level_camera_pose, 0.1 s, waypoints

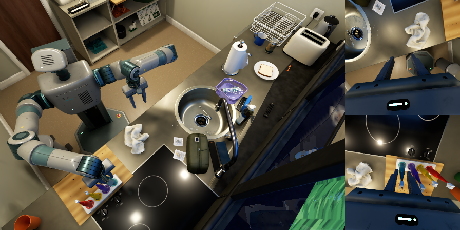R -283 987 169, -1 100 0, -70 0 -72, 32. L -156 948 589, 5 100 -7, -81 0 -58, 60. Base. Camera 2065, 4 88 48, 100 -4 0
R429747292499600500430500428032 L461737397505600493419500442060 B500500500

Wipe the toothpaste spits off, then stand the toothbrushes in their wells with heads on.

R428746293500600499430499428032 L461737398505600494419500442060
